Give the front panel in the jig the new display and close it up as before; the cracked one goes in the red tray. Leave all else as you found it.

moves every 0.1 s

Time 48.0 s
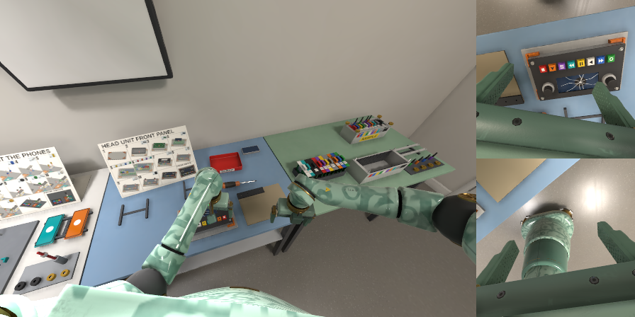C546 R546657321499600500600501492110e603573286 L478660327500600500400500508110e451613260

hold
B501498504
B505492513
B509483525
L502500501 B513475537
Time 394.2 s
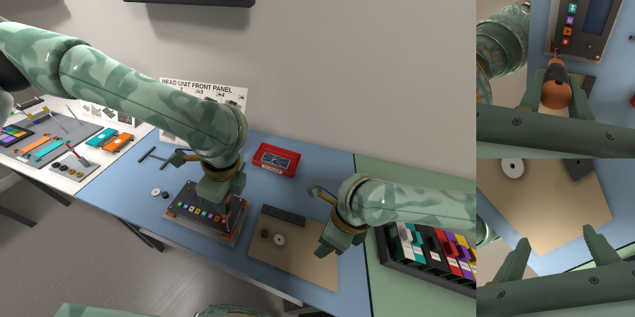C546 R558621292501600499562500578073e625555269 L492593302500600499549501587031e424514308

L499502500501559499500
L499502500501560499500
L500502500501559499500
L500502500501559499500
L500502500501560499500
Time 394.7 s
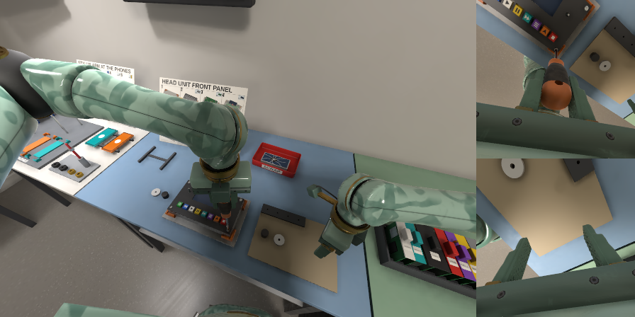C546 R558621292501600499562500578073e625555269 L492593302499600500600501494031e421525310

L500502500500560499500
L499502500500559499500
L499502500500559499500
L499502500500559499500
L499502500500559500500
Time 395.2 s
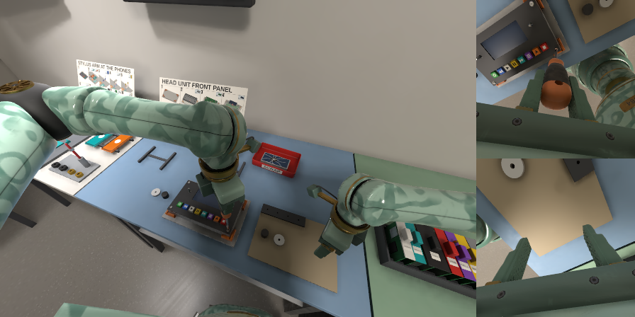C546 R558621292501600499562500578073e625555269 L492593302500600500538500407031e420537311

L499502499500555500500
L499502499500535500500
hold
hold
hold
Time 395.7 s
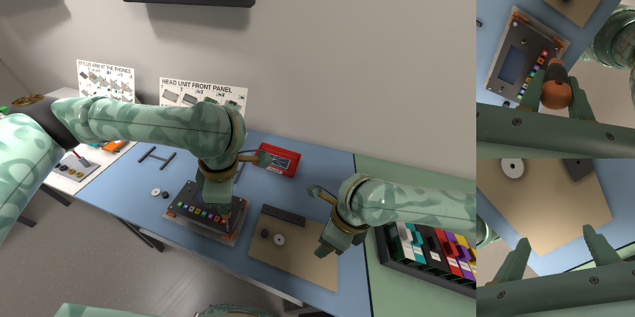C546 R558621292501600499562500578073e625555269 L492593302500600500498500400031e420542311

L500498500499497500500
L501494500499490500500
L501493500499471500500
L501496500500452500500
L500499500500444500500
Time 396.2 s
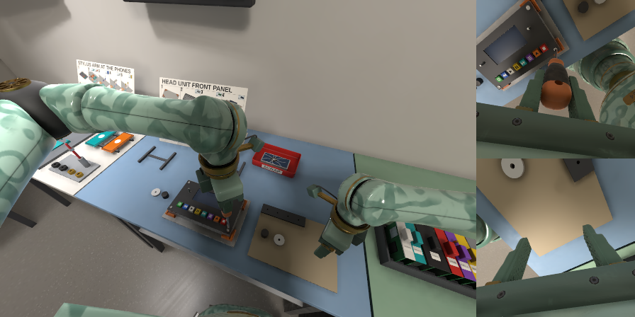C546 R558621292501600499562500578073e625555269 L492591302500600500550500413031e420536311

L500499500500443500500
L500499499500443501500
L500499499499443500500
L500499500500442500500
L500499500500442500500
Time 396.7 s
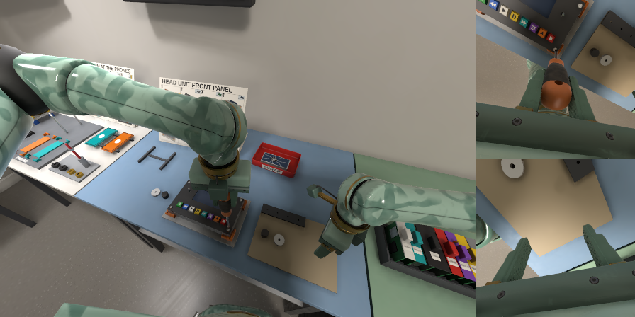C546 R558621292501600499562500578073e626555269 L492591302500600500600500505031e421524309

L501499500500443500500
L500499500499443500500
L500499499499443500500
L500499499500443500500
L500499500500443501500
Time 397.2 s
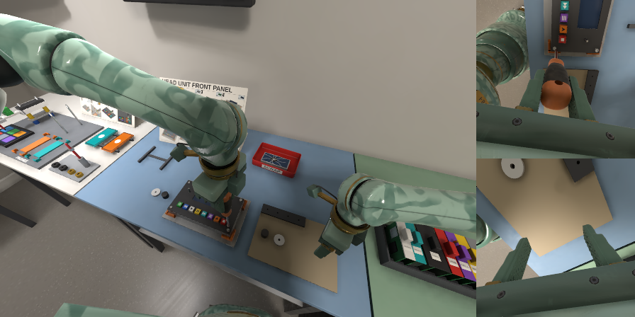C546 R558621292501600499562500578073e625555269 L493591303500600501541499591031e424512307

L500499500499442500500
L500499500499443500500
L499499499499442500500
L499499499500443500500
L500499499500443500500
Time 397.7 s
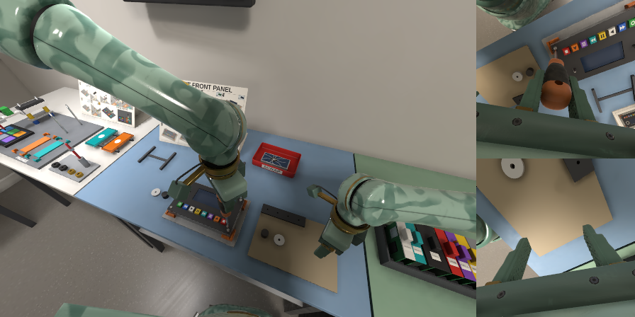C546 R558621292501600499562500578073e625555269 L492591303500600500437500578031e430500302

L500499499499443500500
L499499500499443500500
L499499500500443501500
L500500499500446501500e513486490
L500503499500468500500
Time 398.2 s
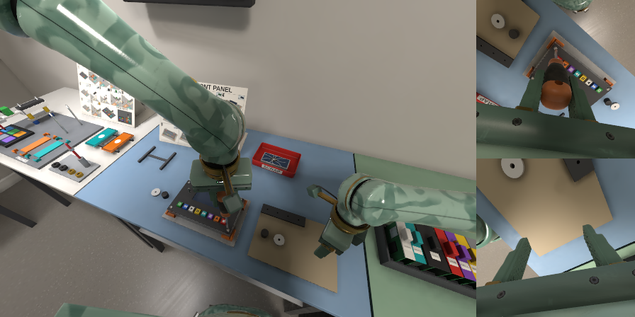C546 R558621292501600499562500578073e625555269 L492592303499600500401499486031e438489296

L500506500500493499500
L499505500500523500500
L500503499500547500500
L499502500500558500500
L499502500500560500500
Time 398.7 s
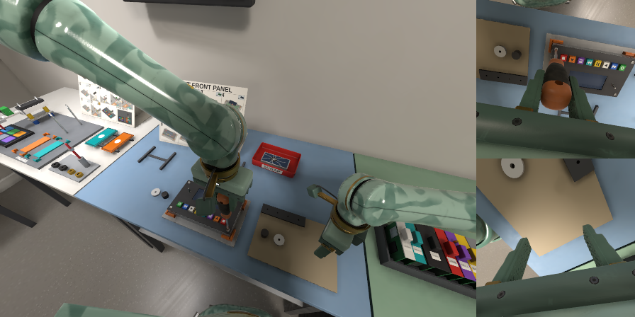C546 R558621292501600499562500578073e625555269 L492593303500600500413500550031e433496301

L499502500500559500500
L499502500501559500500
L499502500501560500500
L499502501501560500500
L499502501501559500500
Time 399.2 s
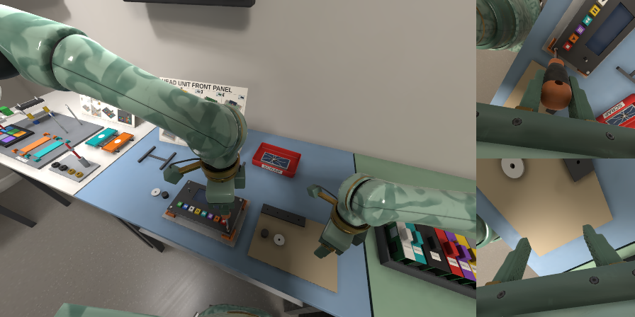C546 R558621292501600499562500578073e625555269 L492593302500600500507500600031e426509306

L499502501501559500500
L499502501501560499500
L500502501501560499500
L500502500501560499500
L500502500501559499500
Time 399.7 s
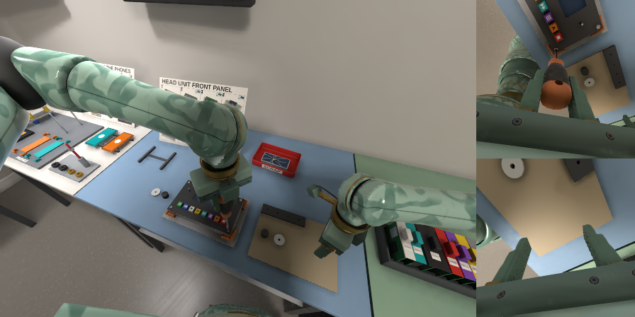C546 R558621292501600499562500578073e625555269 L492593302500600499593501538031e422521309

L500502500501559499500
L499502500501560499500
L499502500501559499500
L499502500500559499500
L499502500500559499500
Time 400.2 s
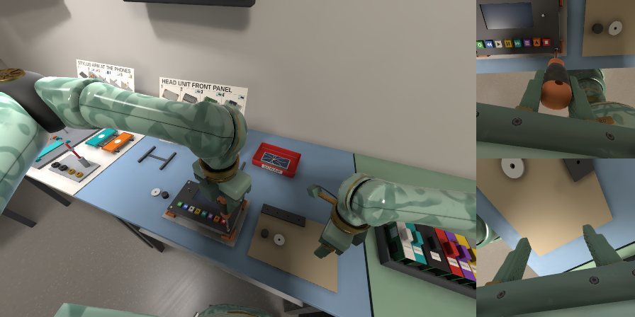C546 R558621292501600499562500578073e625555269 L492593302500600500575500433031e420532311

L499502500500560499500
L500502500500560500500
L500502500500555500500
L499502500500535500500
hold
